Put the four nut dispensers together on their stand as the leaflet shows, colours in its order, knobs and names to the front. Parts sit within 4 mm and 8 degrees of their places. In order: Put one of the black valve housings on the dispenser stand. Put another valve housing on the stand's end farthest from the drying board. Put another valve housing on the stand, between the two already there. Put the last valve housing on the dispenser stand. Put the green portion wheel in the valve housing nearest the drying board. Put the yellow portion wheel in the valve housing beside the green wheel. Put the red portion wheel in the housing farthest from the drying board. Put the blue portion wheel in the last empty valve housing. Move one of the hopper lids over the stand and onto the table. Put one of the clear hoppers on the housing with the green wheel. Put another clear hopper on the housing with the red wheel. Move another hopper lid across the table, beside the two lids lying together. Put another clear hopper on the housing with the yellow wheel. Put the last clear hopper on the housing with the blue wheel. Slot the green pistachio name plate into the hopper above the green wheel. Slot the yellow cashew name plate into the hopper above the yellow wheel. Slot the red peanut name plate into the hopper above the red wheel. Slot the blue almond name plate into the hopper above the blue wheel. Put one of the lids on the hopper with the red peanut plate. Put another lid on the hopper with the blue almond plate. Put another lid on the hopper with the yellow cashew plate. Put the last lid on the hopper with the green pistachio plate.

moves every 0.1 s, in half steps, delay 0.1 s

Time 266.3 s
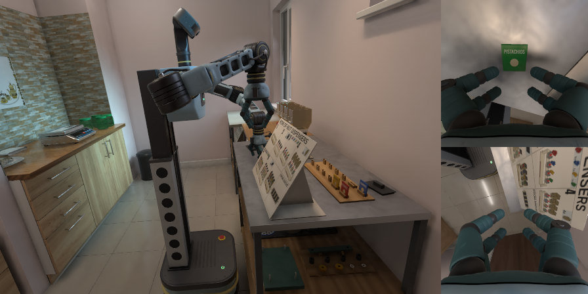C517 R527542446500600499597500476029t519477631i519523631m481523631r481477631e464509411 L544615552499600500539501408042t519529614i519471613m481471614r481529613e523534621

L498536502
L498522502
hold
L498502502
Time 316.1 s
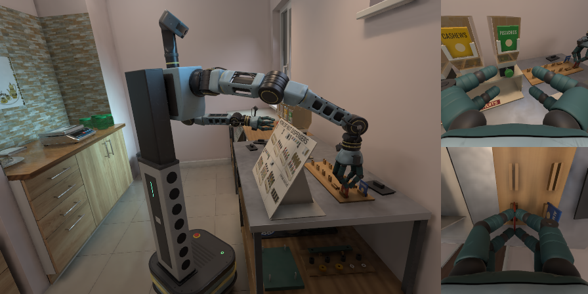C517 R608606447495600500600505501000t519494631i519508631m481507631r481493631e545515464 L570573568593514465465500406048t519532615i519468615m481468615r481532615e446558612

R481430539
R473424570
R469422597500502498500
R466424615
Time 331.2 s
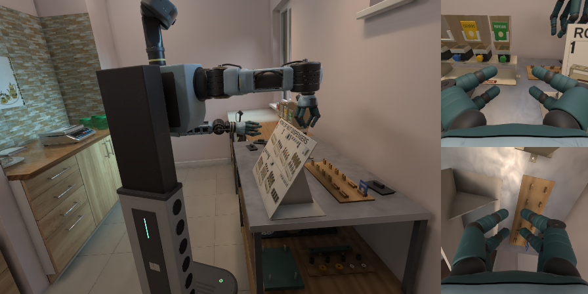C517 R596565511498600500598502519018t519483631i519517631m481517631r481483631e565508443 L547573551599514504504500400048t519532615i519468615m481468615r481532615e416558543

R553556383499512502500
R553556383499512502500
R551558382499512502500e483502458 Le502498501
R551558382499512502500
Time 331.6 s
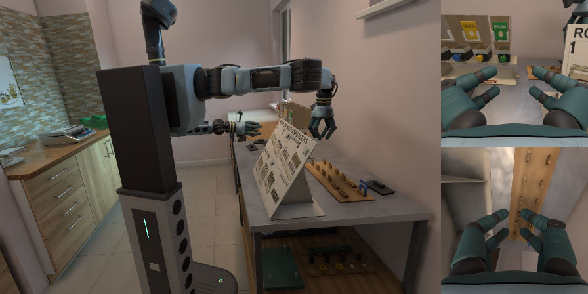C517 R605574492496600500599504512018t519483631i519517631m481517631r481483631e561507433 L547573551599514504504500400048t519532615i519468615m481468615r481532615e416558543

R550558384499510502500
R550558384500510500500
R550558384500510500500
R551558382498510499500
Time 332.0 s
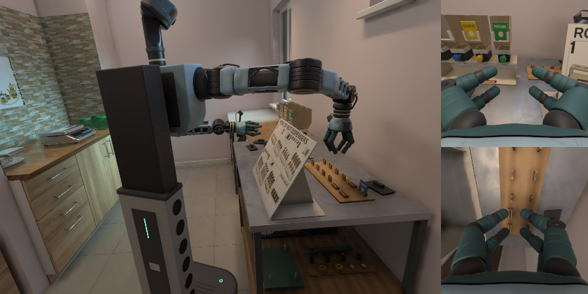C517 R613584473495600500600505506018t519483631i519517631m481517631r481483631e559507428 L547573551599514504504500400048t519532615i519468615m481468615r481532615e416558544

R551556382498508499500
R548552390498506499500
R542546400
R533534422501502498500
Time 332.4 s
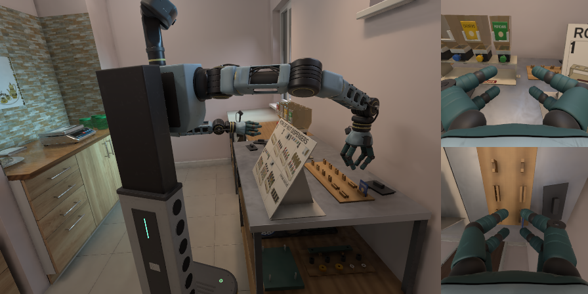C517 R622594455493600500600507502018t519483631i519517631m481517631r481483631e559508428 L547573551599514504504500400048t519532615i519468615m481468615r481532615e416558544

R522524446
R512510470
R505504487499500497500
hold
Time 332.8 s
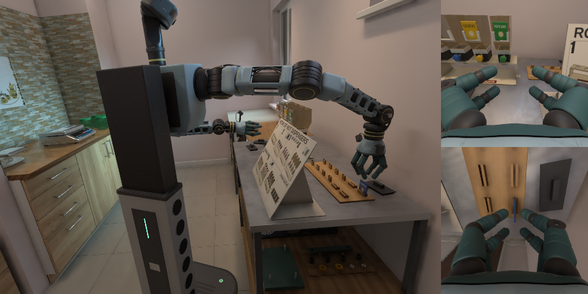C517 R626598446494600500600506501018t519483631i519517631m481517631r481483631e561510432 L547573551599514504504500400048t519532615i519468615m481468615r481532615e416558544

R496498499
hold
hold
R495506502
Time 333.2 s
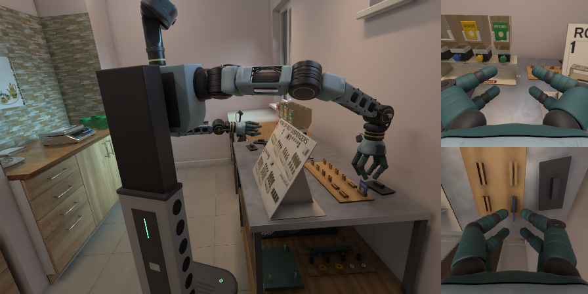C517 R626598446494600500600506501018t519483631i519517631m481517631r481483631e561510432 L547573551599514504504500400048t519532615i519468615m481468615r481532615e416558544

R494516504
R491528508
R490536509501502498500
R494534506
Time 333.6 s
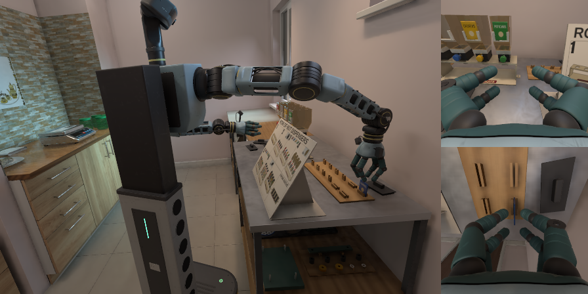C517 R626602447494600500600506501018t519483631i519517631m481517631r481483631e562510434 L547573551599514504504500400048t519532615i519468615m481468615r481532615e416558544

R495526502
R496514499
R496506499
hold
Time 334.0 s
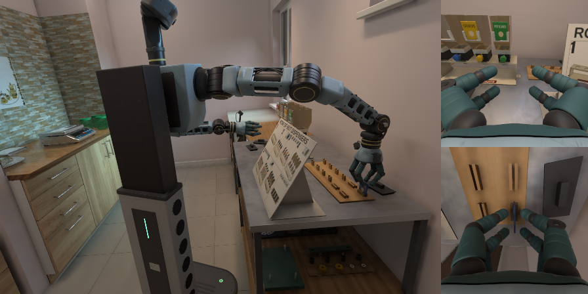C517 R625606447495600500600505500018t519483631i519517631m481517631r481483631e562512436 L547573551599514504504500400048t519532615i519468615m481468615r481532615e416558544

hold
hold
Rt500505500i500495500m500495500r500505500
hold
R496498501t500505500i500495500m500495500r500505500
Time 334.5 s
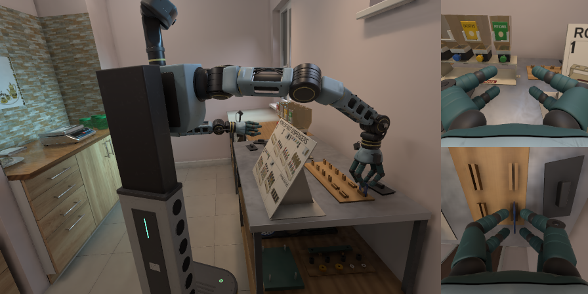C517 R625606447495600500600505500014t519485631i519515631m481515631r481485631e563512436 L547573551599514504504500400048t519532615i519468615m481468615r481532615e416558544

Rt500505500i500495500m500495500r500505500
Rt500505500i500495500m500495500r500505500
Rt500505500i500495500m500495500r500505500
Rt500505500i500495500m500495500r500505500
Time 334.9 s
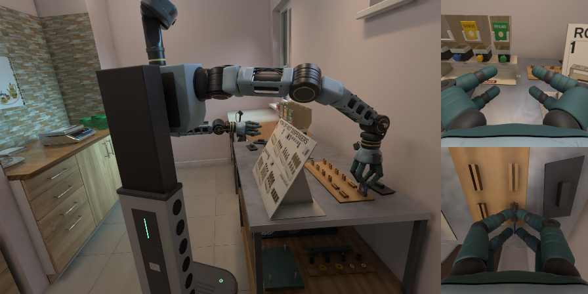C517 R625607447495600500600505500002t519491631i519510631m481510631r481491631e563512436 L547573551599514504504500400048t519532615i519468615m481468615r481532615e416558544

Rt500501499i500499499m500499499r500501499
Rt500504498i500493497m500494497r500506497
Rt500508496i500488494m500488494r500511494
Rt500510495i500485492m500486493r500514493
Ri500486493
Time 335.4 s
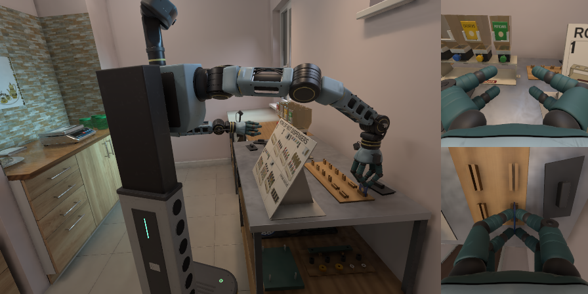C517 R625607447495600500600505500000t519493631i519508631m481507631r481493630e563512436 L547573551599514504504500400048t519532615i519468615m481468615r481532615e416558544

hold
Rt500508496
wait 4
R496484499
R496470501
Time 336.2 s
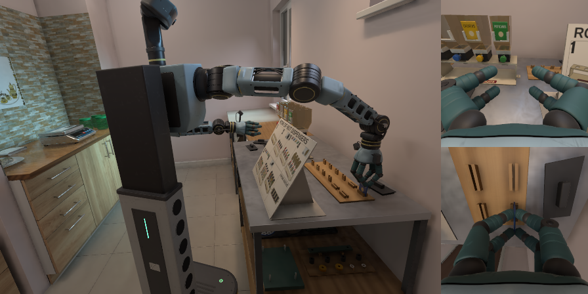C517 R625607447495600500600505500000t519493630i519508631m481507630r481493630e563512436 L547573551599514504504500400048t519532615i519468615m481468615r481532615e416558544

R487448513500498500500
R477430530
R463420559501494498500
R451418583501492498500e476482452
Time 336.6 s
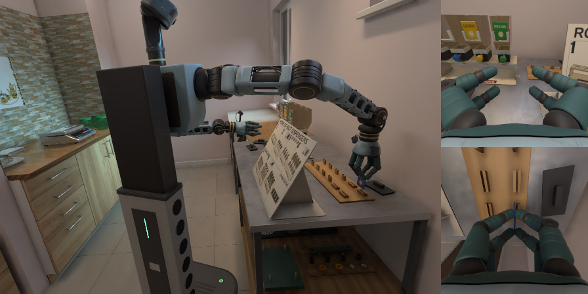C517 R623599450495600500600505501000t519494630i519508631m481507630r481493630e561509431 L547573551599514504504500400048t519532615i519468615m481468615r481532615e416558544

R443418599499490497500e482490466
R441420607499490497500
R440420608501490498500
R440422608501490498500
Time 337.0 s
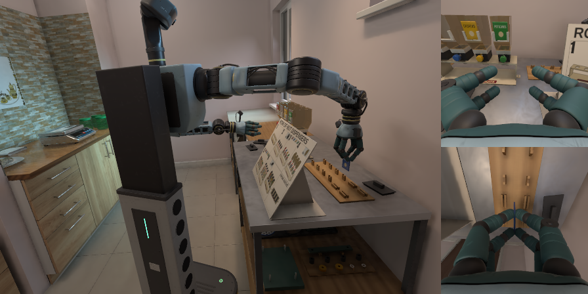C517 R615585466498600499600503506000t519494630i519508631m481507630r481493630e557506424 L547573551599514504504500400048t519532615i519468615m481468615r481532615e416558544

R438422608501488498500
R438422608501488498500
R437422610501488498500
R439422610501488498500
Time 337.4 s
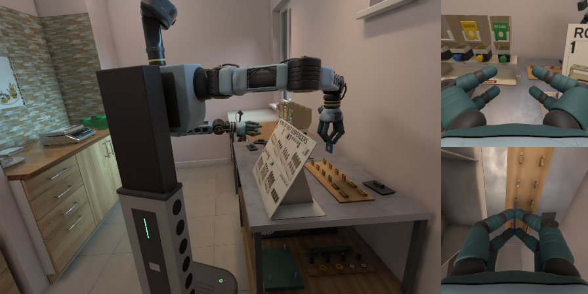C517 R606573483500600499599500513000t519494630i519508631m481507630r481493630e557506425 L547573551599514504504500400048t519532615i519468615m481468615r481532615e416558544

R439424610501488498500
R439424610501486498500
R437426610503486499500
R435426609503486499500
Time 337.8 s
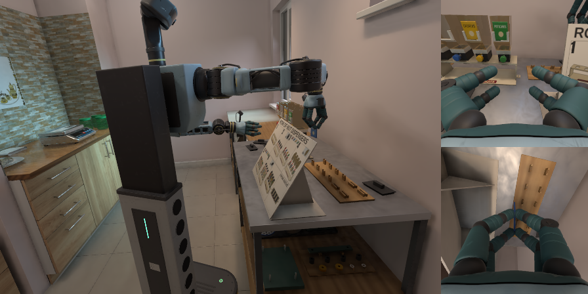C517 R596560502501600499598499520000t519494630i519508631m481507630r481493630e561506432 L547573551599514504504500400048t519532615i519468615m481468615r481532615e416558544

R434428608501488498500
R434428608501488498500
R430430607501488498500e518492597
R427432604501488498500e511486597
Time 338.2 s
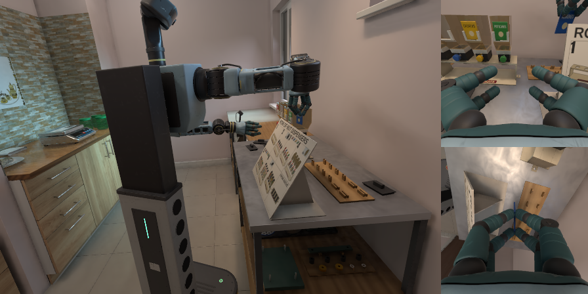C517 R586549520502600500596498527000t519494630i519508631m481507630r481493630e565507445 L547573551599514504504500400048t519532615i519468615m481468615r481532615e416558543

R419436601501490498500e506484599
R413442599501490498500e500480599
R412454592503492499500e496484594
R414466585503492499500
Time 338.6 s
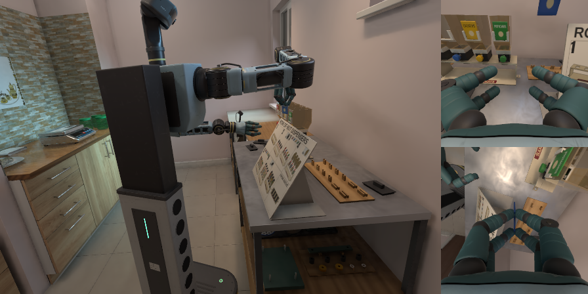C517 R573539537503600500594497533000t519494630i519508631m481507630r481493630e567504461 L547573551599514504504500400048t519532615i519468615m481468615r481532615e416558543

R430484563
R449494544
R471500522
R484500509
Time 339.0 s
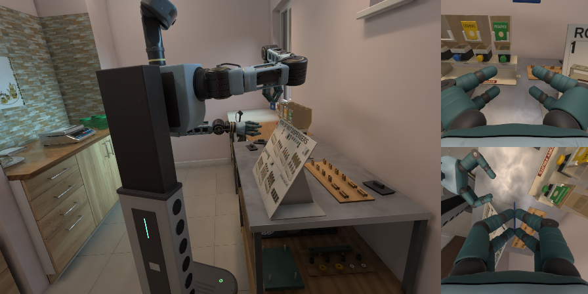C517 R563536548504600501594496535000t519494630i519508631m481507630r481493630e566502473 L547573551599514504504500400048t519532615i519468615m481468615r481532615e416558543

hold
hold
hold
hold
B502501499
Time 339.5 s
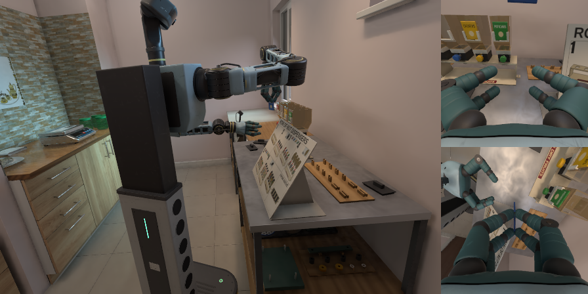C517 R562536549504600501594496535000t519494630i519508631m481507630r481493630e565502475 L547573551599514504504500400048t519532615i519468615m481468615r481532615e416558543

B507505496
B514510492
B521515488
B529519485
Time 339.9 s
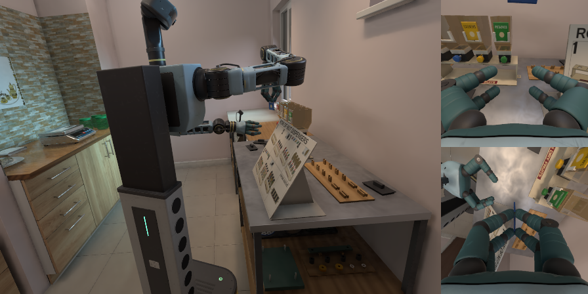C517 R562536550504600501594496534000t519494630i519508631m481507630r481493630e565502477 L548573553599514502502500400048t519532615i519468615m481468615r481532615e416558547

B536523481
B542527477
B546531474
B551534472
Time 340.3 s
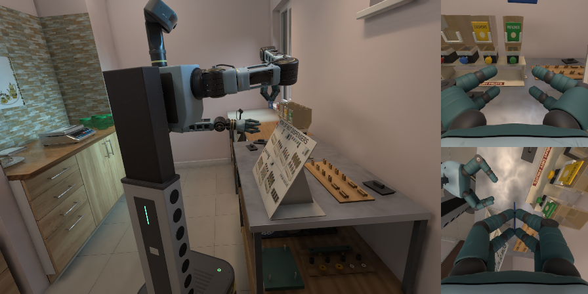C517 R564536562504600501596496528000t519494630i519508631m481507630r481493630e562502487 L549573565599514496496500400048t519532615i519468615m481468615r481532615e418558565

B555536470
B558537469
B559538468
B559539468
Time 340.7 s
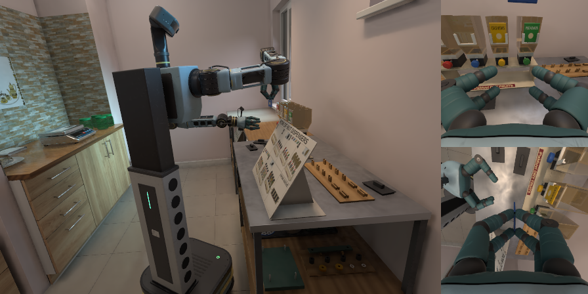C517 R567536578504600501598496520000t519494630i519508631m481507630r481493630e559502502 L553573583598514488488500401048t519532615i519468615m481468615r481532615e422558593

B559539468
B557537469
B555536470
B551534472
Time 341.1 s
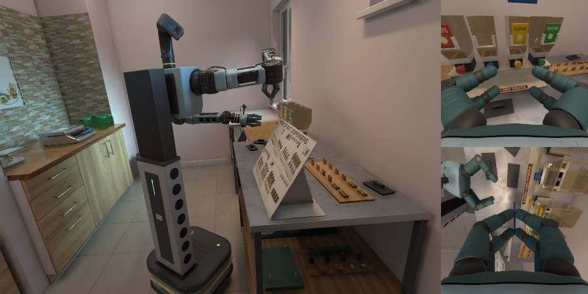C517 R572536595504600500599496510000t519494630i519508631m481507630r481493630e557502520 L558573600597514479478500402048t519532615i519468615m481468615r481532615e429558623

B547531474
B542527477
B536523480
B529519484
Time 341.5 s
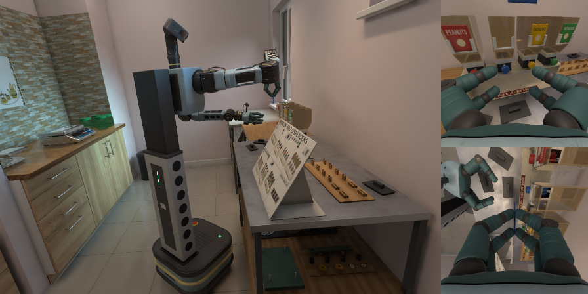C517 R577536607504600500600496503000t519494630i519508631m481507630r481493630e556502534 L564573614595514472471500404048t519532615i519468615m481468615r481532615e437558647

B521515488
B514510492
Rt500508497i500485493
hold
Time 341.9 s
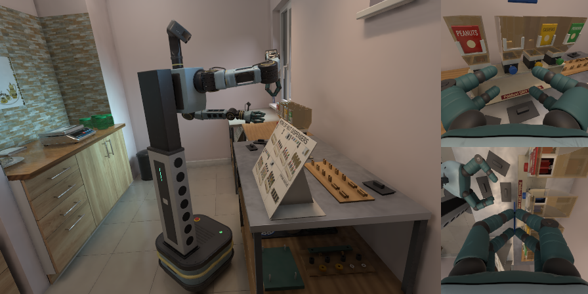C517 R579536612504600500600496500000t519494630i519508631m481507630r481493630e556502541 L567573619594514468468500405048t519532615i519468615m481468615r481532615e441558658

hold
hold
hold
hold
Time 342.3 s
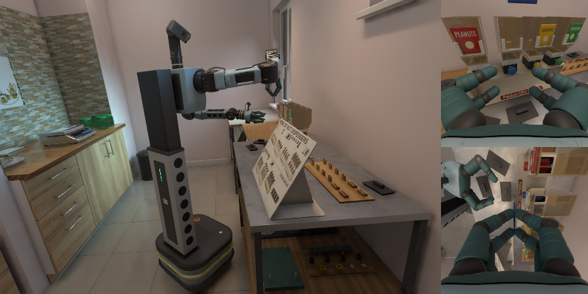C517 R579536611504600500600496500000t519493631i519507631m481507630r481493630e556502541 L567573618594514469468500405048t519532615i519468615m481468615r481532615e442558658

hold
hold
hold
hold
